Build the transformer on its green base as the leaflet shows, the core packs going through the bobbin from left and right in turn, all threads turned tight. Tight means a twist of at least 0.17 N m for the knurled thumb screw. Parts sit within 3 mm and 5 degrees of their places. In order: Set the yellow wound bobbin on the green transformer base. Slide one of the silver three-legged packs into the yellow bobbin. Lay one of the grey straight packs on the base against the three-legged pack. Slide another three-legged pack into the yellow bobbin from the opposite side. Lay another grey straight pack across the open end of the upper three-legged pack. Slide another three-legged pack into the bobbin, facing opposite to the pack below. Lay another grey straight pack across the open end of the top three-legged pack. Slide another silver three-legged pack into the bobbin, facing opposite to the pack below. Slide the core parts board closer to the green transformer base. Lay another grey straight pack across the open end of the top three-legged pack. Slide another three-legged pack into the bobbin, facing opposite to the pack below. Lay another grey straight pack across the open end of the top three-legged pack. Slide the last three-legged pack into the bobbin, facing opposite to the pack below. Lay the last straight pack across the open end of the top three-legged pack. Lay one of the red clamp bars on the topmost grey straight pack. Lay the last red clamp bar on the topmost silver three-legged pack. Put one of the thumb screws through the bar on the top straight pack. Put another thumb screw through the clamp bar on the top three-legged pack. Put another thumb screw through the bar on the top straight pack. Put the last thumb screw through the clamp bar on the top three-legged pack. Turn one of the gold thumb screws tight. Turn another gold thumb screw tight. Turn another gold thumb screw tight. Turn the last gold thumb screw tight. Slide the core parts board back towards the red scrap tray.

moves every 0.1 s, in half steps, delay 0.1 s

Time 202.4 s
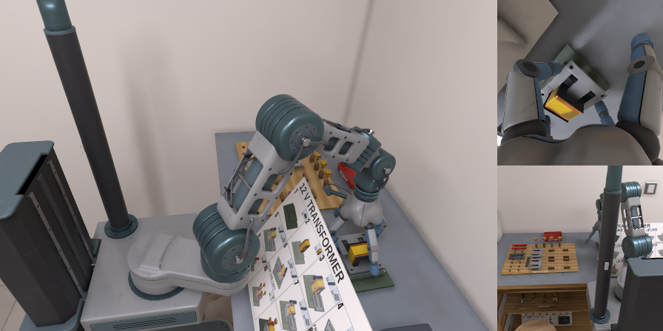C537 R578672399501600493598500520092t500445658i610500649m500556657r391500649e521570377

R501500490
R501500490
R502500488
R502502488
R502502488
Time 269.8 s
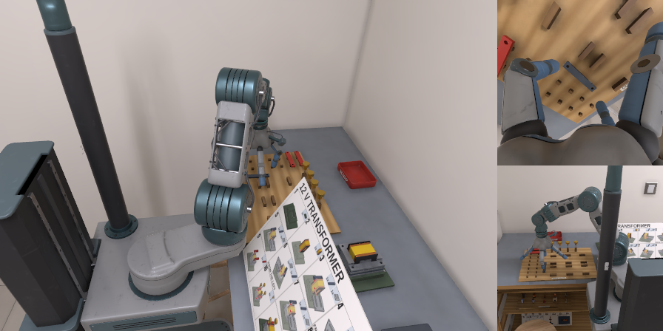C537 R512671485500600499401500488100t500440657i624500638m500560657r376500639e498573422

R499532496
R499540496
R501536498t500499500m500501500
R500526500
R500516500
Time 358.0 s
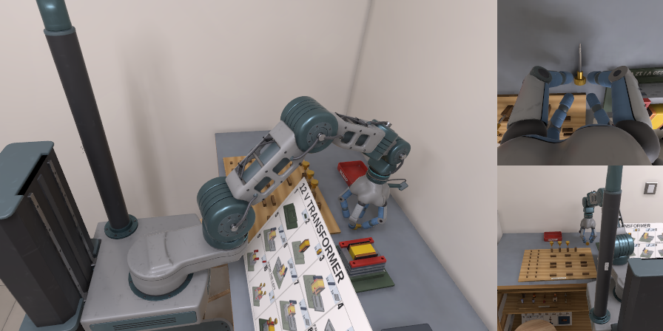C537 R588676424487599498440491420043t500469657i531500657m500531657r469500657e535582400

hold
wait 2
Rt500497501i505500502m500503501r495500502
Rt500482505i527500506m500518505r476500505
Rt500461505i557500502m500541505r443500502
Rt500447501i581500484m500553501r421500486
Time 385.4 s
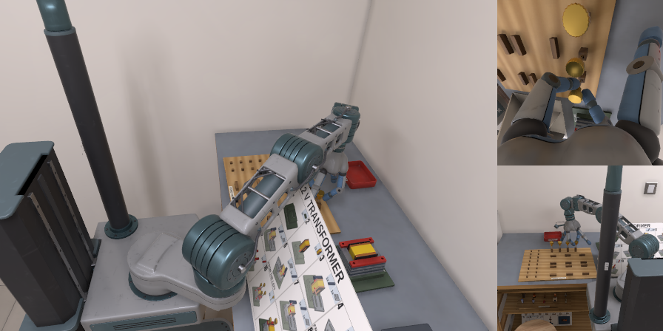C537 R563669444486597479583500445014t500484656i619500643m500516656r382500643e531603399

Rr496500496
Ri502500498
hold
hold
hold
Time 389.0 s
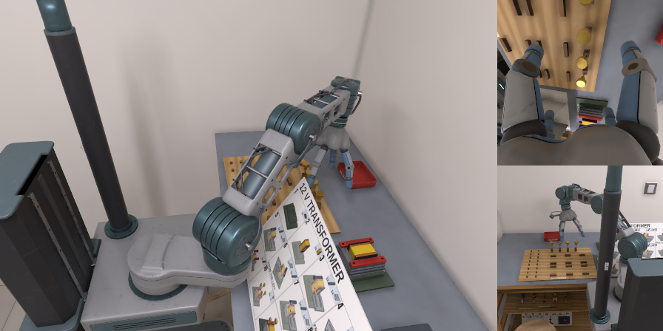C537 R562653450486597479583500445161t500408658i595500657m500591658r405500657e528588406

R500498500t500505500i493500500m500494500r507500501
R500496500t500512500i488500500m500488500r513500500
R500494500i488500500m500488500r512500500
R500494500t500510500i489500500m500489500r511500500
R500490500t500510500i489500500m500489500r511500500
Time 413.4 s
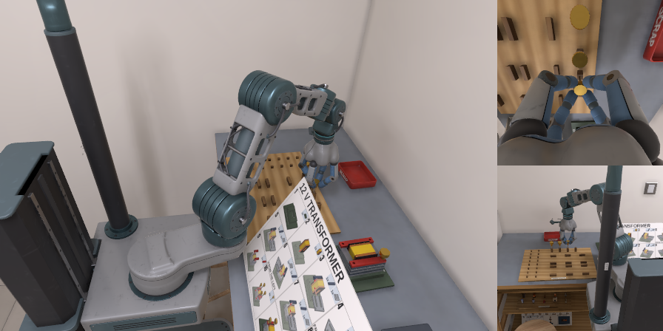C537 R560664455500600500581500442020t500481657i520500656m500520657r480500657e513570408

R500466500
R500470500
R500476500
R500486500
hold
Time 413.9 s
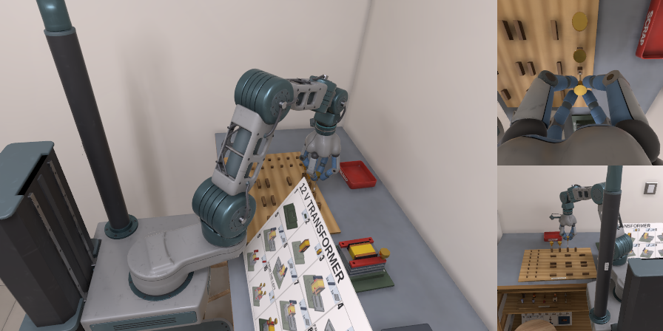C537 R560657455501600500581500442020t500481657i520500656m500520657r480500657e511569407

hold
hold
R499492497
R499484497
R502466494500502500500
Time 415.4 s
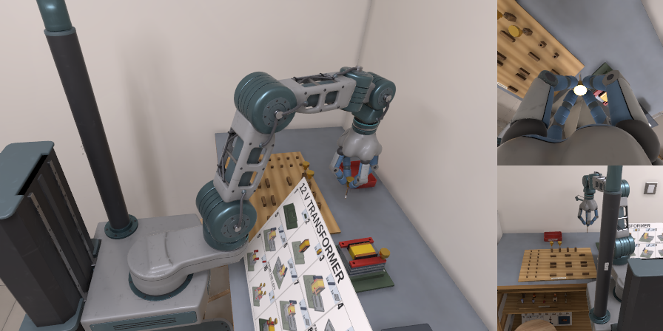C537 R576638422500600500507500400020t500481657i520500656m500520657r480500657e511566393

R544508412498568499500
R541514421500560500500
R534520434500550500500
R524524451498538499500
R516524466498526499500
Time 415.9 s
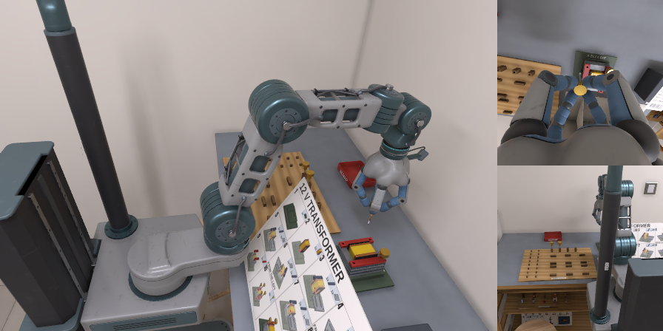C537 R587641402500600500454500411020t500481657i520500656m500520657r480500657e517567386

R509520482500516500500
R505516491
R501510498
R500506500
hold
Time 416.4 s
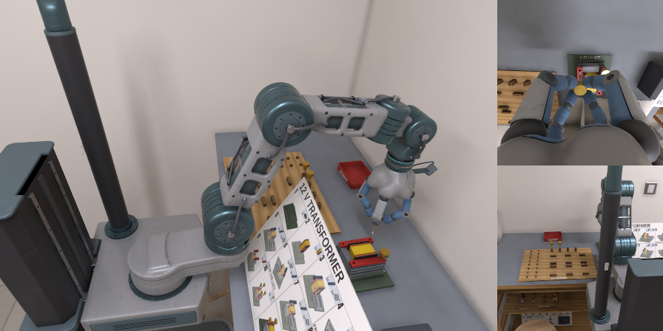C537 R589646398499600500445499416020t500481657i520500656m500520657r480500657e519568385

R500500500
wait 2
R500502500
R500506500
R500510500499502502500
R501512503
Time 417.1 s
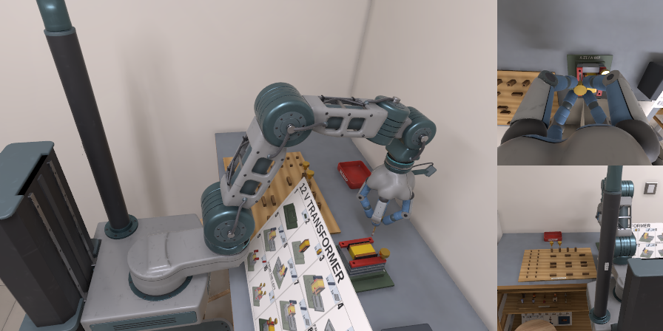C537 R589647398499600500445499416020t500481657i520500656m500520657r480500657e519568385

R501510503499500502500
R500510500
R500508500
R500508500
R500506500
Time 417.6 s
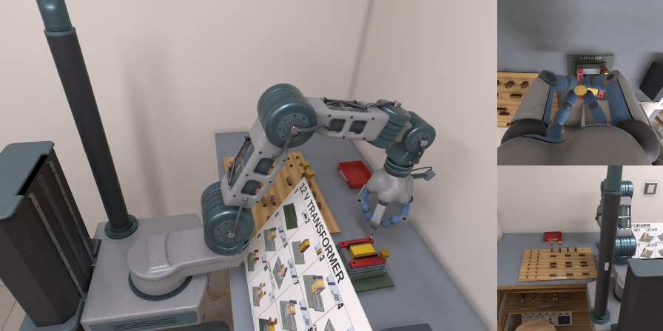C537 R589650398498600499445498416020t500481657i520500656m500520657r480500657e521569386

R500506500
R500506500
R500506500
R498508499t500504499m500492496
R498510499
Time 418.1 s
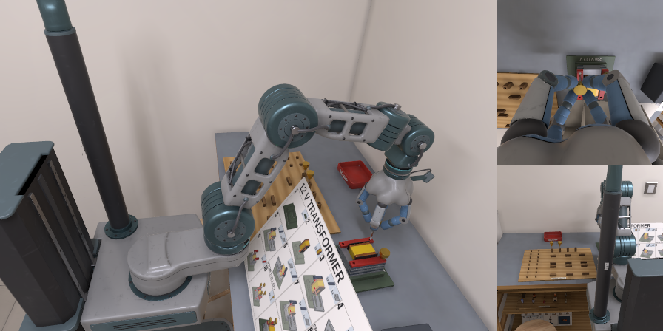C537 R589651398498600499445498416020t500481657i520500656m500520657r480500657e521569386

R500510500
R501510498
R501510498
R500510500
R500512500
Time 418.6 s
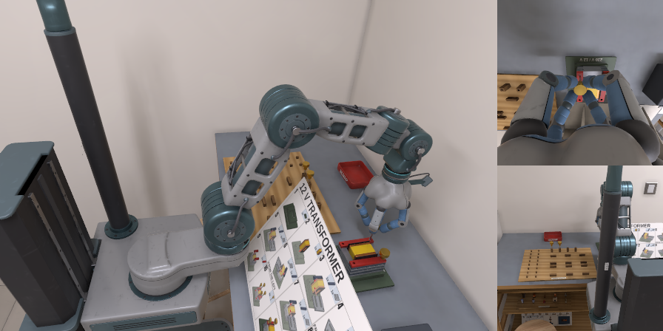C537 R589654398498600499445498416020t500481657i520500656m500520656r480500657e522569386

R500512500
R500510500
R500510500
R500512500
R500512500
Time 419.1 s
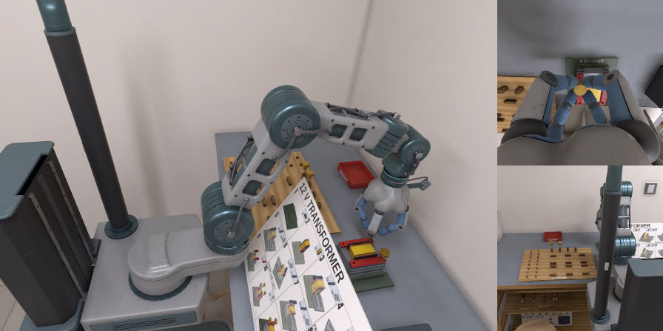C537 R589657398498600499445498416020t500481657i520500656m500520656r480500657e522570386

R500512500
R500510500
R501510498
R501508498
R500508500
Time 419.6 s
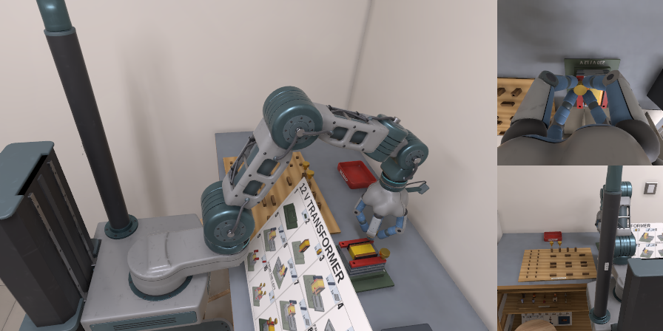C537 R589661398498600499445498416020t500481657i520500656m500520656r480500657e523570386

R500506500
R500506500
R500504500
R498504499
hold
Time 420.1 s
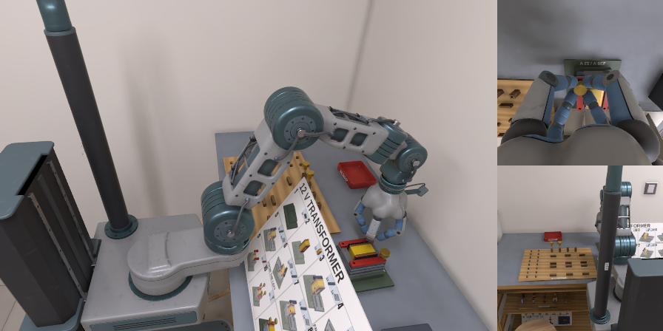C537 R589662398498600499445498416020t500481657i520500656m500520657r480500657e524571386

hold
R500502500t500503498i495500498m500494497r505500497
Rt500501499i498500499m500498499r502500499
Rt500499500i501500500m500501500r499500500
Rt500497500i503500500m500503500r497500500
Rt500495500i505500500m500505500r495500500
Rt500490500i510500500m500510500r491500500
Rt500492501i507500501m500507501r493500501
hold
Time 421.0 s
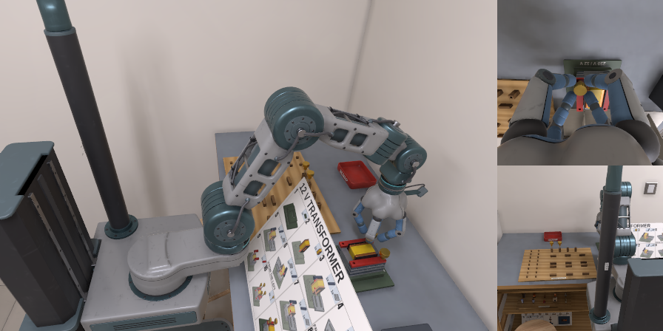C537 R589663398498600499445498416031t500475657i525500657m500525657r476500657e524571386

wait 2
Rr499500500
hold
R500498500
R500492500
R500484500
R497470503500498500500
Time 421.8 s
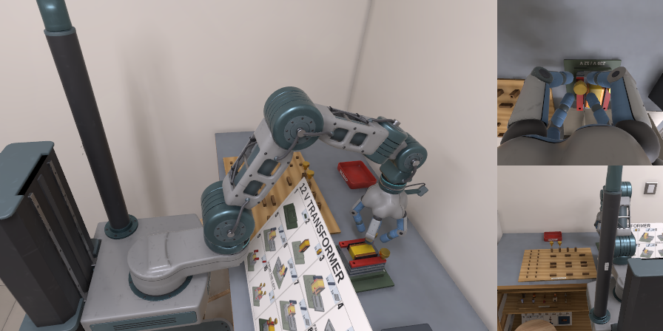C537 R589662398498600499445498416041t500470658i529500658m500530658r471500657e524570386

R494460511500494500500
R487458531500480500500
R477462553500466500500
R466470577502452501500
R459478592502442501500
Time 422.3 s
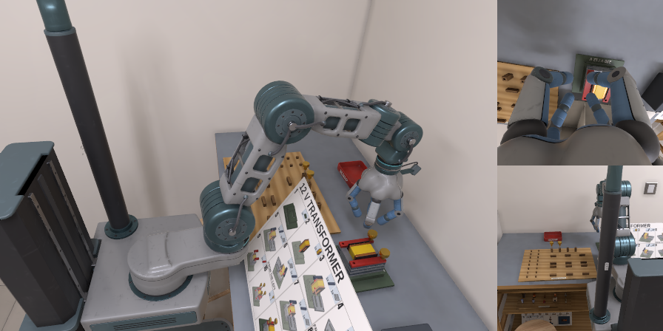C537 R585652406499600499461499408041t500470658i529500658m500530658r471500657e519568388

R457486597500438500500
R456490599500438500500
R456496599502438501500
R457500597502438501500
R457504597502438501500
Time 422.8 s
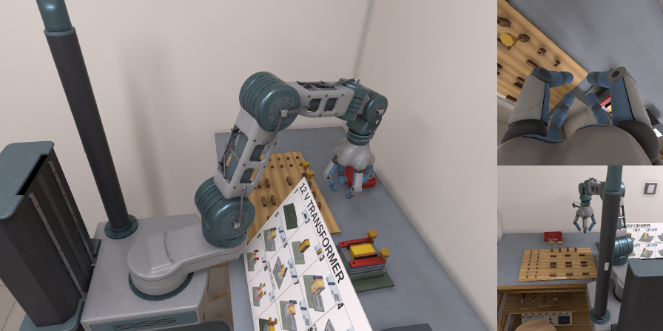C537 R574649432499600499517499401041t500470658i529500658m500530658r471500657e513567397

R456508599503438499500
R457514597503440499500
R459518592500442500500
R465522581500450500500
R470526568502458501500
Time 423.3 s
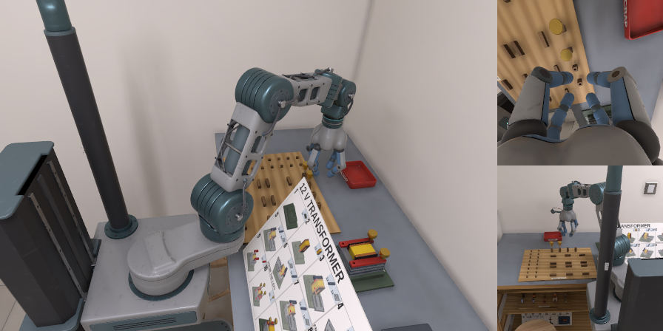C537 R563652458500600499566500425041t500470658i529500658m500530658r471500657e511569409

R479528548502468501500
R486528533501478498500
R493522519501488498500
R495516507
R497510501
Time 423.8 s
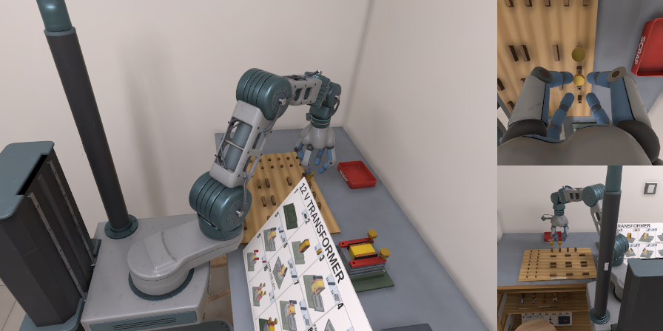C537 R558659468500600499581499441041t500470658i529500658m500530658r471500657e512572417

hold
R500502500
hold
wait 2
R499508502
R499518504
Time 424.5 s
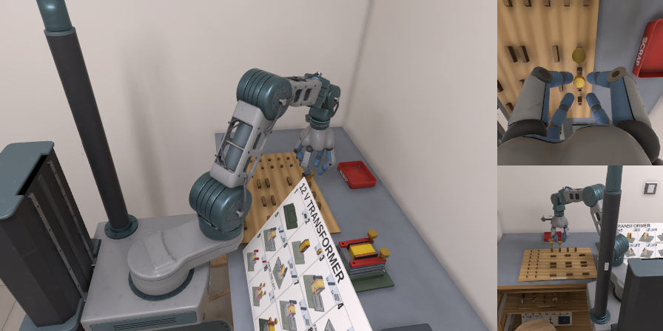C537 R558660468500600500581500441041t500470658i529500658m500530658r471500657e512572417

R497524503499498502500e511508500
R499522502
R503514499502500501500
R500508500
R498504499
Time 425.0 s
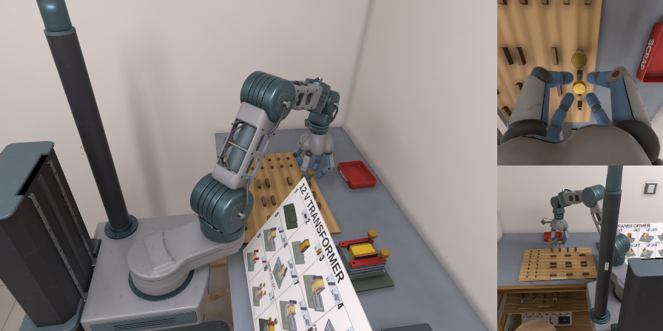C537 R558665468499600500581501442041t500470658i529500658m500530658r471500657e514574417

R501502498
hold
hold
Rt500507500i494500500m500494500r506500500
Rt500513500i488500500m500488500r512500500
Rt500513500i488500500m500488500
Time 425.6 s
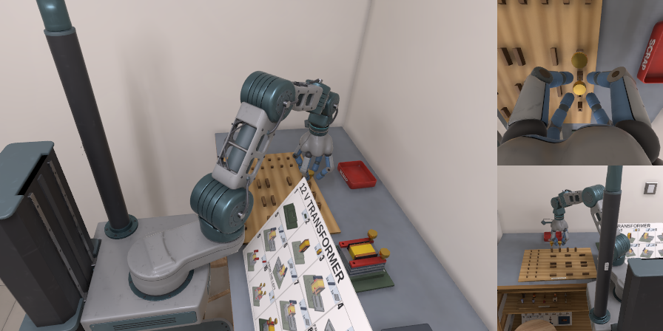C537 R558666468499600500581501442039t500471658i529500658m500529658r471500657e514574417

Ri488500500m500488500r512500500
Rt500503498i496500498m500496498r504500498
Rt500505496i492500495m500491494r508500495
Rt500506496
hold
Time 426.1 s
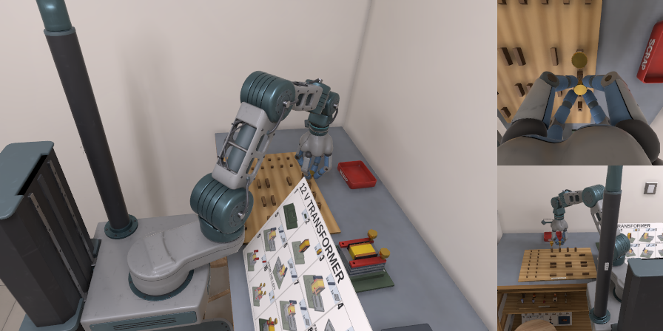C537 R558666468499600500581501442021t500481658i519500658m500520658r480500658e514574417

Rm500492496
Rt500505498
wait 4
R500498500
R500496500
R500490500
R500480500
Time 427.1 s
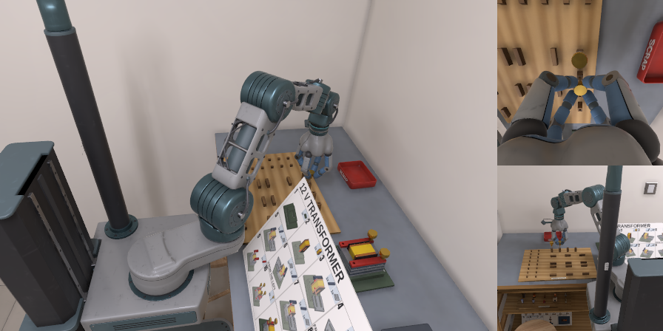C537 R558665468499600500581501442020t500481657i519500657m500520657r480500657e514574417

R500472500
R498468499
R500466500
R500472500
R501482498
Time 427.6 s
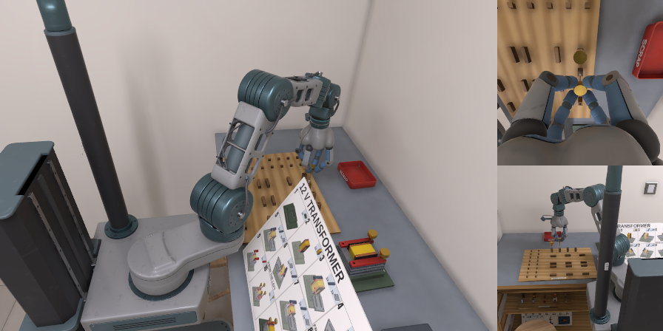C537 R558658468500600500581501442020t500481657i519500657m500520657r480500657e512572416

R501492498
R500496500
hold
hold
hold
R500494500
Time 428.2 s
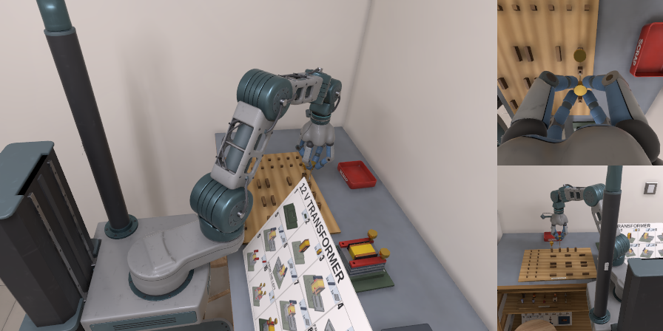C537 R558656468499600500581501442020t500481657i519500657m500520657r480500657e512572416

R501484498
R502468494500498500500
R503456486500494500500
R505452462500480500500
R510452436500466500500
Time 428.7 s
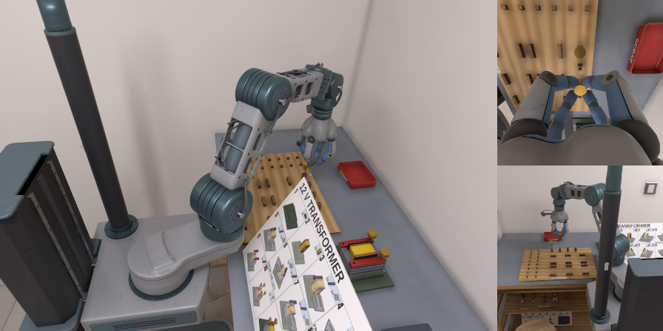C537 R558650467500600500583501444020t500481657i519500657m500520657r480500657e511571414

R514458412500456500500
R515466397498450499500
R516474393498446499500
R517480392499444502500
R518486390499444502500
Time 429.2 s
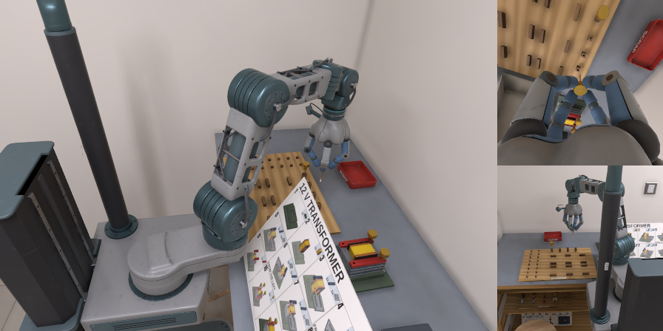C537 R562640445501600500598500480020t500481657i519500657m500520657r480500657e508566397

R518490390500444500500
R515492391498442499500
R515496391498442499500
R517500392497444501500
R518502390497444501500
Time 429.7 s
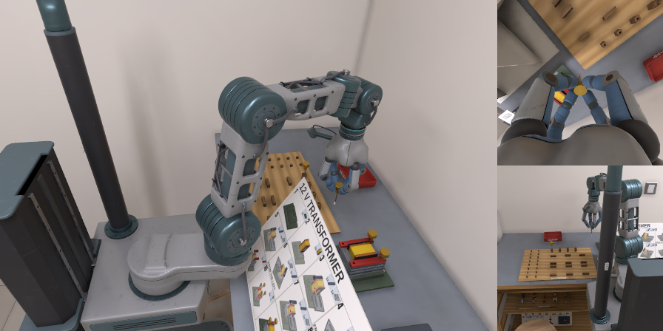C537 R566638416501600500595499532020t500481657i519500657m500520657r480500657e504563378

R517506392500444500500
R515512397500446500500
R515516410498454499500
R513518426498462499500
R509520446498470499500
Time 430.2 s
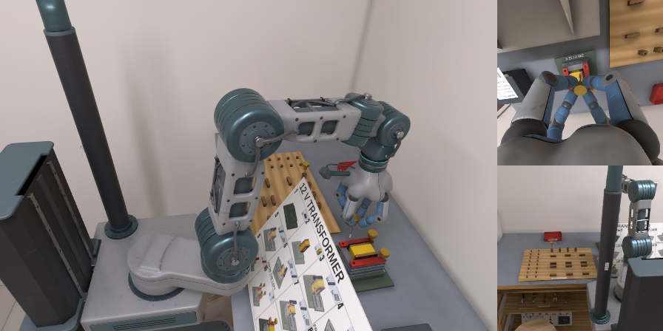C537 R571640388500600500569500572020t500481657i519500657m500520657r480500657e503563365

R506520460500480500500
R504518478500488500500
R501514490
R501510498498498499500
hold
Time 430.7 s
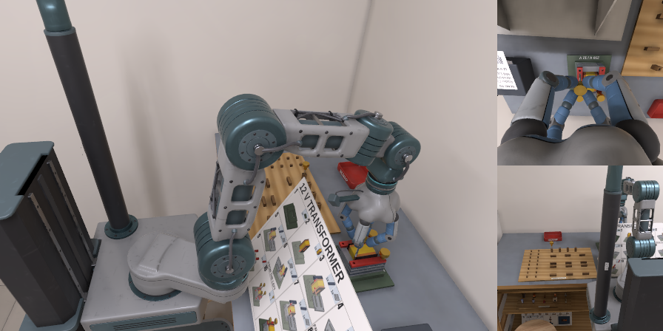C537 R572645379500600500556500583020t500481657i519500657m500520657r480500657e504563361

R500502500
hold
hold
hold
R500502500
R500506500502500501500
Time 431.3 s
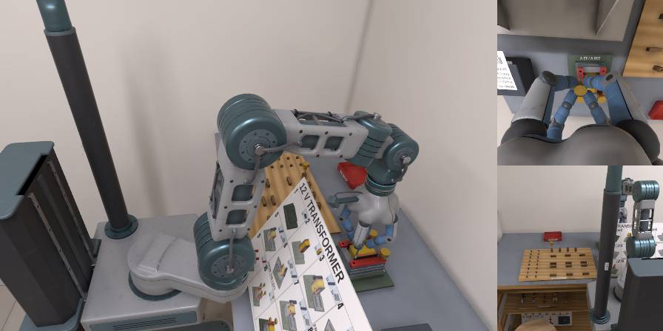C537 R572646379501600500556500583020t500481657i519500657m500520657r480500657e504563361

R502510501
R503510499502500501500
R501510498
R501512498
R500510500
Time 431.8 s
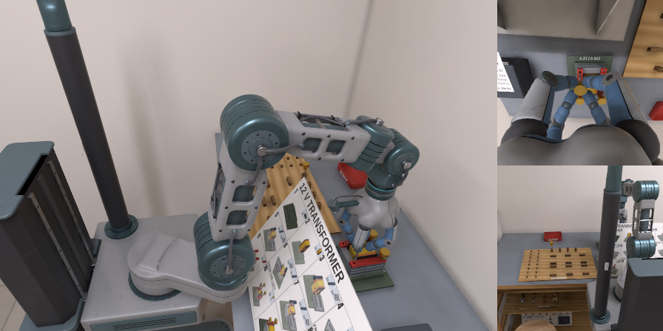C537 R572648378500600501556499583020t500481657i519500657m500520657r480500657e505563361

R500508500
R500506500
R500506500
R500506500
R500506500
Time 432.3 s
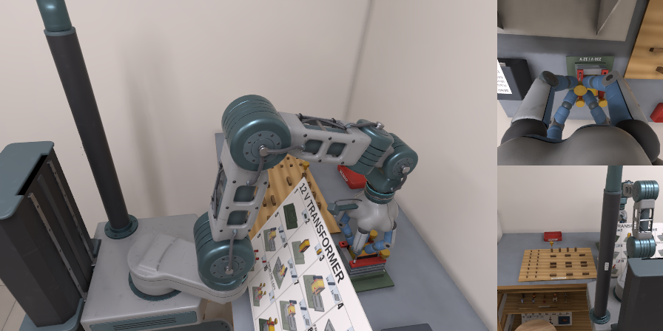C537 R573651378500600501555499583020t500481657i519500657m500520657r480500657e506564361

R500506500
R498508499
R498510499
R500512500
R502512501
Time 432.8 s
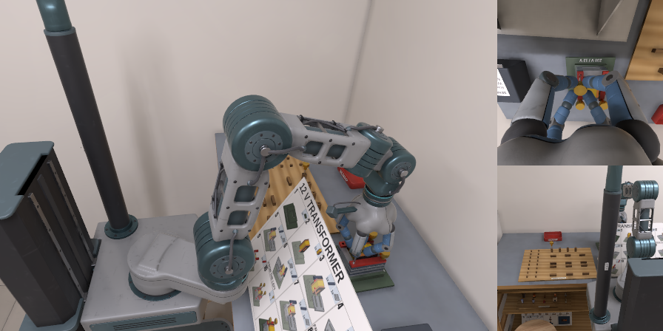C537 R572653378500600501555499583020t500481657i519500657m500520657r480500657e506564361

R500510500
R498510499
R500512500m499492497
R500512500
R500510500
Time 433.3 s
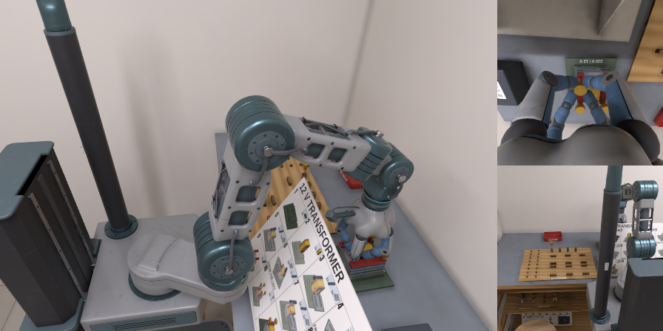C537 R572656378500600501555499583020t500481657i519500657m500520657r480500657e507564361

R500510500
R500512500
R500512500
R498510499m499492496
R500510500m499492496
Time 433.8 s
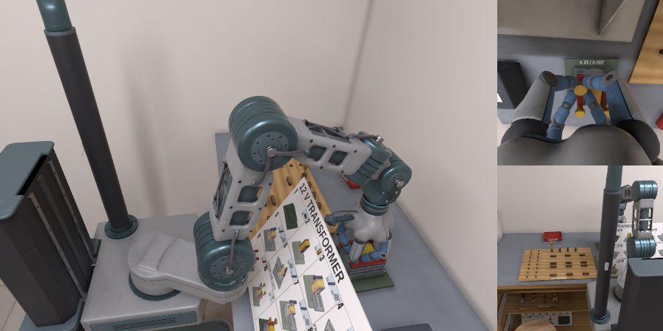C537 R572660378500600501555499583020t500481657i519500657m500520657r480500657e509564362

R500510500m499492496
R500508500m499492497
R500506500m499492497
R500506500m499492497
R500504500m499492496
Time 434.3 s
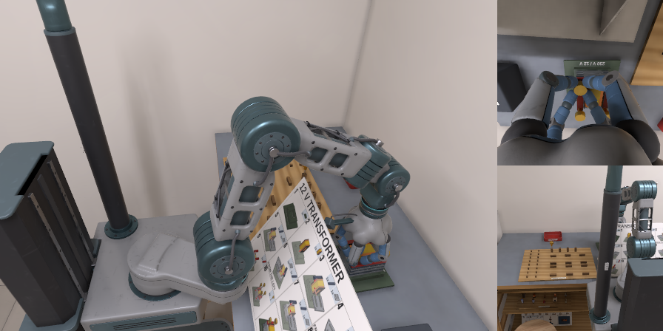C537 R572662378500600501555499583020t500481657i519500657m500520657r480500657e509565362

R500502500m499492496
R500502500m499492496
Rm499492497
Rm499493497
Rm499492497
Rm499492496
Rm499492496
Rt500503499i495500498m499495498r505500498
Rt500501500i499500500m500499500r501500500
Rt500498500i502500500m500502500r498500500
Rt500496500i504500500m500504500r496500500
Rt500491500i508500500m500508500r492500500
Rt500490500i509500500m500509500r491500500
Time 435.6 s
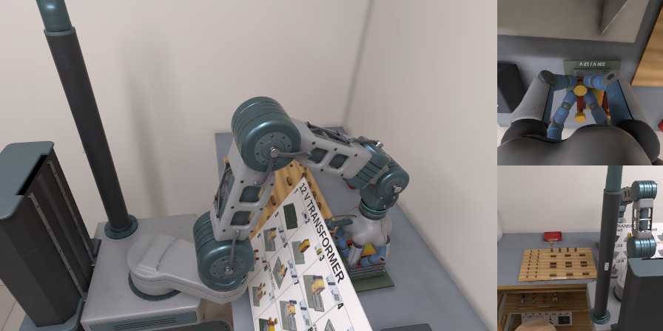C537 R572663378500600501555499583026t500478657i522500657m500523657r478500657e510565362

Rt500493500i507500500m500505500r494500500
Ri503500500
Ri501500500
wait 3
R500498500
R500492500
R501482503
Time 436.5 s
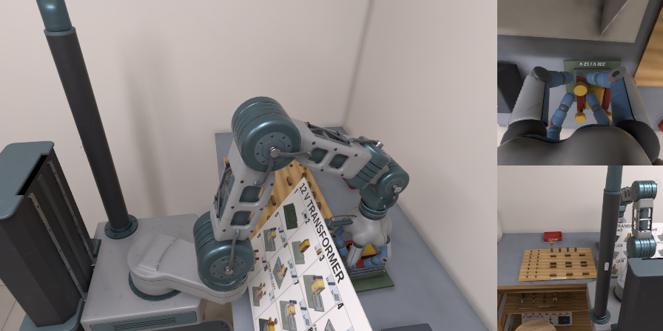C537 R572662378500600501555499583040t500470657i529500657m500529657r471500657e510565362

R502466505
R503458520
R507462547500496500500
R513468579500494500500
R512474604500494500500
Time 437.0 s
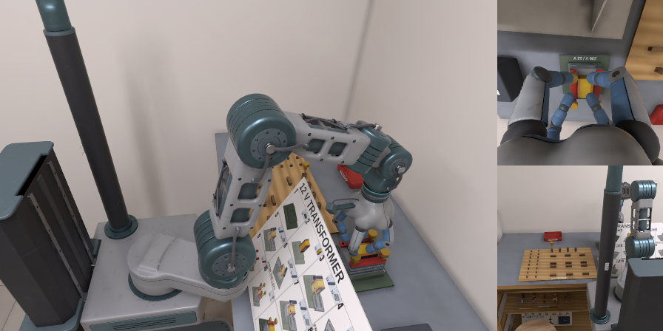C537 R573653385500600501554499584040t500470657i529500657m500529657r471500657e508564364

R508480622500492500500
R503486630500492500500
R498490631500492500500
R492494631500492500500
R484498628500492500500
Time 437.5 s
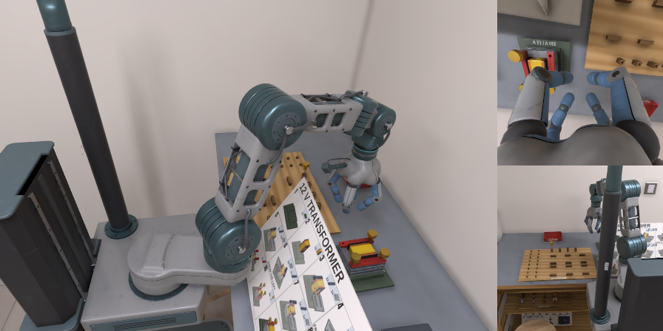C537 R574649418500600500548500588040t500470657i529500657m500529657r471500657e514566380

R480500629500492500500
R476504627502492501500e513522570
R472508628503492499500e511524572
R467510624501492498500
R461514622501492498500
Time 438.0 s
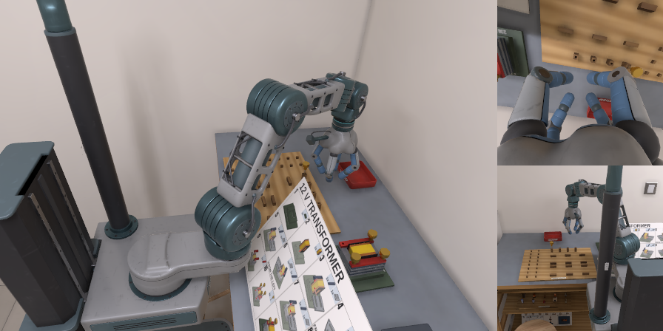C537 R568650452500600500542500591040t500470657i529500657m500529657r471500657e517571400

R458520612500492500500
R460522594502494501500
R465524575502494501500
R472526554
R480524538
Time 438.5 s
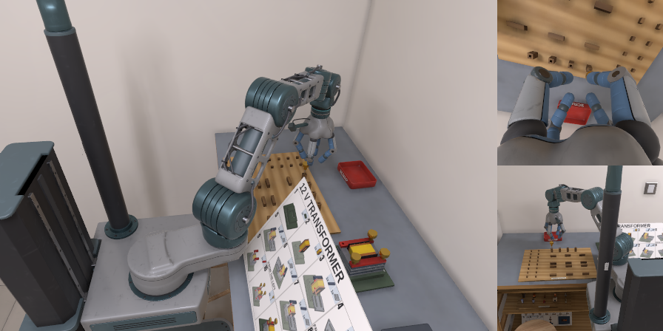C537 R558656477499600500536500593040t500470657i529500657m500529657r471500657e516578419

R489518519501498498500
R495514507
R499510502
hold
hold
